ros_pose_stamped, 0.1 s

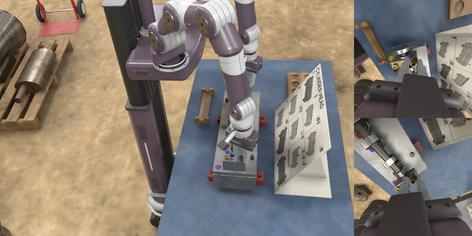R 326 -437 189, 0 0 -100, 91 -41 0, 22. L 324 -48 188, 0 0 -100, 91 -41 0, 22. Base. Camera 386 -1273 1196, -22 69 -69, 98 19 -12
right_pose: {position: {x: 0.3262, y: -0.4374, z: 0.1885}, orientation: {x: 0.840, y: 0.542, z: 0.002, w: 0.000}}
right_gripper: {position: 0.0221}
left_pose: {position: {x: 0.3238, y: -0.0480, z: 0.1878}, orientation: {x: -0.841, y: -0.541, z: 0.001, w: 0.001}}
left_gripper: {position: 0.0221}
base: {forward: 0.0000, left: 0.0000, turn_left: 0.000}

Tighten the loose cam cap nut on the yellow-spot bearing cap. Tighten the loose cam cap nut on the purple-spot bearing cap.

right_pose: {position: {x: 0.3265, y: -0.4375, z: 0.1882}, orientation: {x: 0.679, y: 0.734, z: 0.000, w: 0.001}}
left_pose: {position: {x: 0.3242, y: -0.0483, z: 0.1880}, orientation: {x: -0.680, y: -0.733, z: 0.001, w: 0.001}}
